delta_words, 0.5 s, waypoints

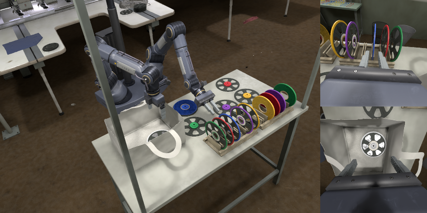R -114 844 986, 0 100 0, 62 0 -78, 103. L 199 943 1060, 50 38 -78, -84 0 -54, 26. Base. Camera 1051, -7 63 77, 99 11 0

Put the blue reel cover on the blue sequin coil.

R right 0 tipaway 0 L right 17 down 13 near 27 tipaway 0 close 26 B500500500
